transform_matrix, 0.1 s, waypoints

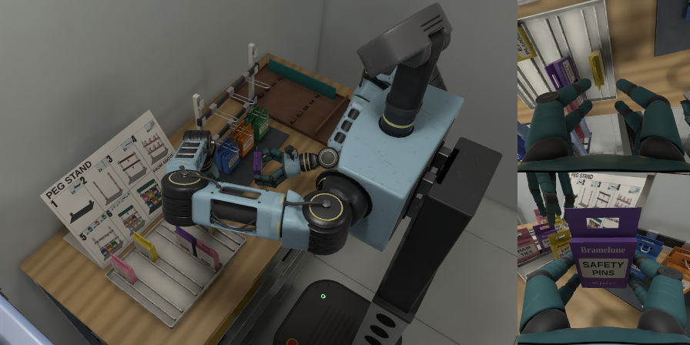R 432 -70 929, 81 53 -26, 57 -81 11, 65, tips 19 -40 131, 19 41 131, -19 41 131, -19 -40 131. L 488 121 950, -5 3 -100, -19 -98 -2, 33, tips 19 24 131, 19 -25 131, -19 -25 131, -19 25 131. Base. Camera -84 669 2015, 36 -52 -77, -82 -58 0
right matrix: 0.151 0.573 0.806 0.432 0.234 -0.812 0.534 -0.070 0.960 0.108 -0.257 0.929; gripper: 0.065; thumb: 0.019 -0.040 0.131; index: 0.019 0.041 0.131; middle: -0.019 0.041 0.131; ring: -0.019 -0.040 0.131
left matrix: 0.980 -0.192 -0.052 0.488 -0.191 -0.981 0.028 0.121 -0.057 -0.018 -0.998 0.950; gripper: 0.033; thumb: 0.019 0.024 0.131; index: 0.019 -0.025 0.131; middle: -0.019 -0.025 0.131; ring: -0.019 0.025 0.131
base: 0.000 0.000 0.000

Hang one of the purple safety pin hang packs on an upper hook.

right matrix: 0.203 0.275 0.940 0.463 0.176 -0.954 0.241 -0.193 0.963 0.117 -0.242 0.969; gripper: 0.050; thumb: 0.019 -0.035 0.131; index: 0.019 0.031 0.130; middle: -0.019 0.030 0.130; ring: -0.019 -0.031 0.130
left matrix: 1.000 -0.027 0.003 0.496 -0.027 -1.000 0.002 0.136 0.003 -0.002 -1.000 0.915; gripper: 0.032; thumb: 0.019 0.025 0.131; index: 0.019 -0.024 0.131
